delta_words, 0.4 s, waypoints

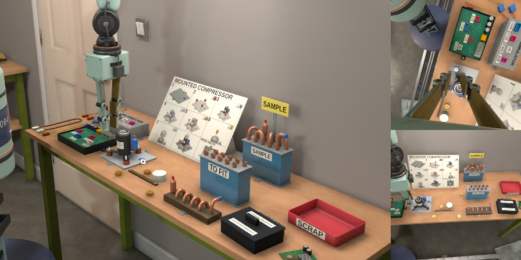R -290 625 1726, -3 100 0, 62 2 78, 31. Base. Camera 1458, 0 35 94, 100 0 0

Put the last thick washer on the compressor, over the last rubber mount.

R right 44 up 42 near 27 tipaway 1 cw 3 tipleft 11 B500500500
